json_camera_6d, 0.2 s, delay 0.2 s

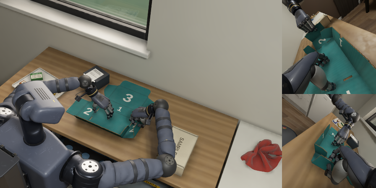R -20 166 1688, -8 71 70, -88 -38 28, 0, tips 18 37 106, 20 50 108, 6 44 65, -10 40 58, -22 40 52. L -221 115 1808, -6 70 71, -91 -33 25, 74, tips 8 -2 124, 19 -91 125, 3 -90 125, -12 -84 122, -28 -87 110. Base. Camera 2160, 8 -71 -70
{"right": {"position": [-0.020, 0.166, 1.688], "rotation": [-0.462, 0.599, -0.654, -0.883, -0.380, 0.276], "gripper": 0.000, "thumb": [0.018, 0.037, 0.106], "index": [0.020, 0.050, 0.108], "middle": [0.006, 0.044, 0.065], "ring": [-0.010, 0.040, 0.058], "little": [-0.022, 0.040, 0.052]}, "left": {"position": [-0.221, 0.115, 1.808], "rotation": [-0.405, 0.633, -0.660, -0.912, -0.328, 0.245], "gripper": 0.074, "thumb": [0.008, -0.002, 0.124], "index": [0.019, -0.091, 0.125], "middle": [0.003, -0.090, 0.125], "ring": [-0.012, -0.084, 0.122], "little": [-0.028, -0.087, 0.110]}, "base": [0.000, 0.000, 0.000]}

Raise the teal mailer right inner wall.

{"right": {"position": [-0.062, 0.133, 1.688], "rotation": [-0.462, 0.594, -0.659, -0.883, -0.376, 0.279], "gripper": 0.000, "thumb": [0.019, 0.044, 0.101], "index": [0.021, 0.043, 0.102], "middle": [0.006, 0.045, 0.062], "ring": [-0.010, 0.041, 0.058], "little": [-0.021, 0.041, 0.052]}, "left": {"position": [-0.227, 0.130, 1.819], "rotation": [-0.405, 0.618, -0.674, -0.909, -0.352, 0.223], "gripper": 0.059, "thumb": [0.015, -0.005, 0.125], "index": [0.021, -0.088, 0.126], "middle": [0.004, -0.090, 0.125], "ring": [-0.012, -0.084, 0.122], "little": [-0.028, -0.087, 0.110]}, "base": [0.000, 0.000, 0.000]}
